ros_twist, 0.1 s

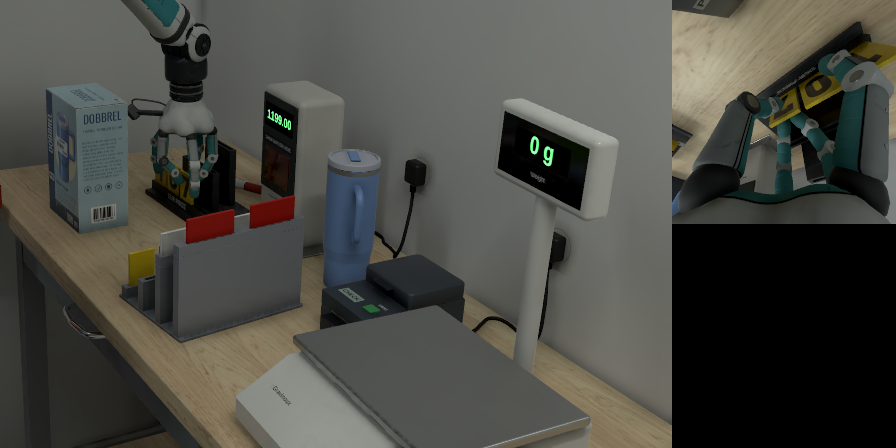R 656 280 77, 2 1 -100, 100 5 2, 16, tips 0 -16 147, 67 -22 147, 10 13 147, -9 13 147, -67 -22 147. Camera -186 -1474 791, 52 77 -38, 84 -53 6

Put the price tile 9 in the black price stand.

twist: {linear: {x: 0.005, y: -0.008, z: 0.080}, angular: {x: 0.00, y: 0.00, z: 0.00}}
gripper: {position: 0.016}
thumb: {thumb_x: 0.000, thumb_y: 0.000, thumb_z: 0.000}
index: {index_x: 0.000, index_y: 0.000, index_z: 0.000}
middle: {middle_x: 0.000, middle_y: 0.000, middle_z: 0.000}
ring: {ring_x: 0.000, ring_y: 0.000, ring_z: 0.000}
little: {little_x: 0.000, little_y: 0.000, little_z: 0.000}
